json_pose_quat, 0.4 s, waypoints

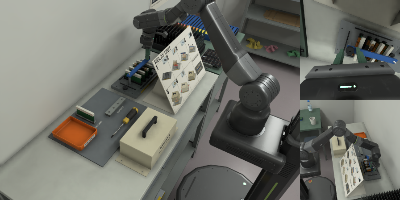R 677 -212 114, -1 0 -100, -37 93 1, 38. Base. Camera 74 901 934, 34 -66 -68, -87 -50 5
{"arm": {"position": [0.677, -0.212, 0.114], "rotation": [0.003, 0.188, -0.982, -0.003], "gripper": 0.038}, "base": [0.000, 0.000, 0.000]}

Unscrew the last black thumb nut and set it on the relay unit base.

{"arm": {"position": [0.677, -0.211, 0.105], "rotation": [0.002, 0.188, -0.982, -0.003]}}
